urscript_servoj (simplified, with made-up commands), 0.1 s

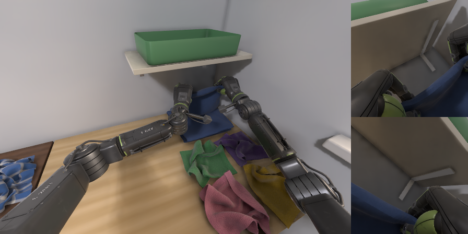R joints 51 29 -31 73 35 -10 9, 754 -213 985, 85 25 -46, 44 14 89, 4, tips 15 34 125, 21 53 126, 1 52 127, -13 48 122, -27 49 109. L joints 67 9 -73 80 -30 -56 87, 689 -60 979, 87 -14 -48, -47 7 -88, 4, tips 17 -28 124, 21 -48 125, 7 -47 126, -12 -45 121, -28 -88 110. Torso joints 311. Base. Head 0 38. Camera 110 -1 1292, 79 0 -62, 0 -100 0
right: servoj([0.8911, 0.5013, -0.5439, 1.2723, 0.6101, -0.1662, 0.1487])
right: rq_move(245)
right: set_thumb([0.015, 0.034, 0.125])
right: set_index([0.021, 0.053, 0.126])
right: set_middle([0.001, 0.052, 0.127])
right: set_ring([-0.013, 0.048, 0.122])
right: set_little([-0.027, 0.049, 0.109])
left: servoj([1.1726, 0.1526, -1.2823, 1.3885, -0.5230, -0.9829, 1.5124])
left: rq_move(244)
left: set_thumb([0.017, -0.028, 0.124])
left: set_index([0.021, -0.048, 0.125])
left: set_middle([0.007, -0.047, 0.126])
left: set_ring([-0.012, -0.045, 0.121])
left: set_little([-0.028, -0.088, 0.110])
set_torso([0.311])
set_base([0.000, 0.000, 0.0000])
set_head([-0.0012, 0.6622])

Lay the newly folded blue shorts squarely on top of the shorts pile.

right: servoj([0.8307, 0.5300, -0.5083, 1.3532, 0.5967, -0.2228, 0.1629])
right: rq_move(255)
right: set_thumb([0.019, 0.070, 0.109])
right: set_index([0.019, 0.033, 0.117])
right: set_middle([0.004, 0.039, 0.120])
left: servoj([1.1463, 0.1535, -1.2875, 1.4425, -0.4952, -1.0316, 1.4722])
left: rq_move(255)
left: set_thumb([0.019, -0.058, 0.113])
left: set_index([0.019, -0.031, 0.117])
left: set_middle([0.005, -0.038, 0.121])
left: set_ring([-0.011, -0.043, 0.120])
left: set_little([-0.028, -0.089, 0.110])
set_base([0.000, 0.000, 0.0001])
